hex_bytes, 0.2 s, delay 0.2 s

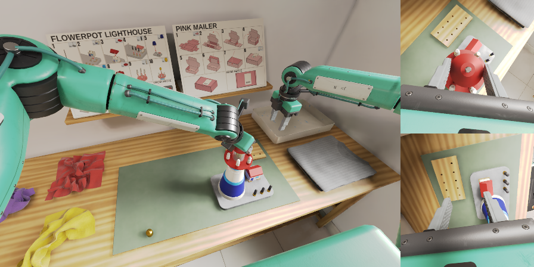R 315 469 551, 0 100 1, 25 0 -97, 55. L 142 451 413, 41 82 40, 70 0 -71, 55. Base. Head -15 44. Camera 1554, 0 69 72, 100 0 0

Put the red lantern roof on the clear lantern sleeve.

8008008008008008008068017FD803800800800610800800800800800
